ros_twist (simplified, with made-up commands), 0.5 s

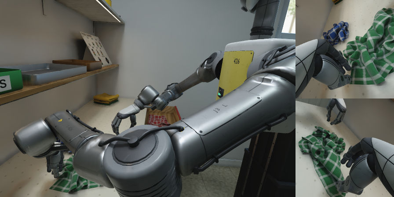R 537 -128 927, 11 6 -99, 89 44 12, 44, tips 14 21 134, 25 80 136, 6 81 135, -11 81 131. L 731 124 882, 1 -4 -100, -36 93 -4, 10, tips 16 -37 135, 25 -64 136, 6 -64 136, -11 -64 131. Base. Camera 402 613 1313, 3 -96 -26, -100 -5 7

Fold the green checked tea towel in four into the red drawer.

right_twist: {linear: {x: -0.003, y: -0.001, z: -0.008}, angular: {x: -0.02, y: 0.04, z: -0.10}}
right_gripper: {position: 0.044}
right_thumb: {thumb_x: 0.000, thumb_y: 0.000, thumb_z: 0.000}
right_index: {index_x: 0.000, index_y: 0.000, index_z: 0.000}
right_middle: {middle_x: 0.000, middle_y: 0.000, middle_z: 0.000}
right_ring: {ring_x: 0.000, ring_y: 0.000, ring_z: 0.000}
left_twist: {linear: {x: 0.015, y: -0.020, z: -0.024}, angular: {x: 0.01, y: 0.00, z: -0.09}}
left_gripper: {position: 0.010}
left_thumb: {thumb_x: 0.000, thumb_y: 0.000, thumb_z: 0.000}
left_index: {index_x: 0.000, index_y: 0.000, index_z: 0.000}
left_middle: {middle_x: 0.000, middle_y: 0.000, middle_z: 0.000}
left_ring: {ring_x: 0.000, ring_y: 0.000, ring_z: 0.000}
cmd_vel: {linear: {x: 0.000, y: 0.000}, angular: {z: 0.000}}
